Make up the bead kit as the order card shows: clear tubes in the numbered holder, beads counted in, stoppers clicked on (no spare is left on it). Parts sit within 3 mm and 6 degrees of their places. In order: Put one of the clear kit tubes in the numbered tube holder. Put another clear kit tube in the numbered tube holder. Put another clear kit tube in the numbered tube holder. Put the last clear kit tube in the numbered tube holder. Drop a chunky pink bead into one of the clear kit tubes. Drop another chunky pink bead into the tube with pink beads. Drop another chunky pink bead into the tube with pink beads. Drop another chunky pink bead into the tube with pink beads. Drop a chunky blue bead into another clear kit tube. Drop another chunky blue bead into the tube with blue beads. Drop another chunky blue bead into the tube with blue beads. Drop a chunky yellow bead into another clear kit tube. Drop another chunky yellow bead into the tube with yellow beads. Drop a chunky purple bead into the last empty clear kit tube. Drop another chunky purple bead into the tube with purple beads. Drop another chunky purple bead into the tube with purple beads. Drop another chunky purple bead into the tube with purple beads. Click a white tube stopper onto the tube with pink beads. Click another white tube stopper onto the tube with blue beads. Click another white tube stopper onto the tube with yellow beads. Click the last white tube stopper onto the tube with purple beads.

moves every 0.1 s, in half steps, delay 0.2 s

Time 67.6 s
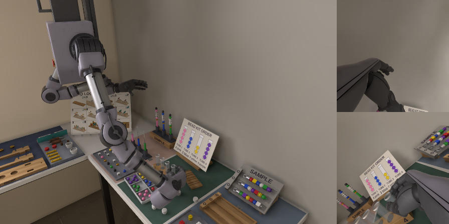C524 R501682488475520595597500525016t515532624i522563625m505563625r488543556l472540551e445609447 L451614598576522438435537433096t515512623i526395624m505394625r484394621l460398603e326611577

hold
hold
Rt501513496i500494499l500501500
Rt501506498i500497499m500497499
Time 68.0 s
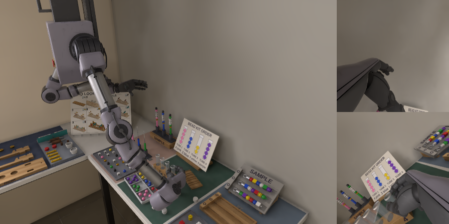C524 R501683488475518595597498526016t515532624i522563625m505563625r488543556l472540551e450609451 L451614598576522438435537433096t515512623i526395624m505394625r484394621l460398603e326611577

Rt500499500i500500499m500501500l500499500
Ri500501500l500499500
Ri500501500m500501500
Rt500499500i500501500m500501500
